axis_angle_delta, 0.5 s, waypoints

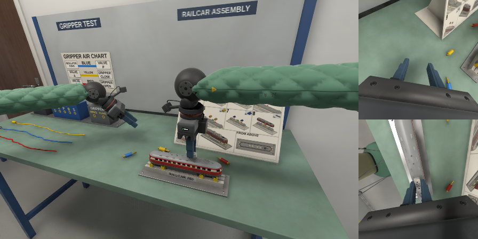R 558 11 105, 0 0 -100, 99 12 0, 13. L 689 354 89, 45 -50 -75, -75 -67 0, 47. Base. Camera 156 -158 405, 81 42 -40, 45 -89 -3

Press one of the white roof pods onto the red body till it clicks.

right position: 0.1 -0.2 -1.0; rotation: -0.44 -0.18 -0.88 0.1; gripper: 0.7
left position: 0.0 0.0 0.0
base: 0.0 0.0 0.0
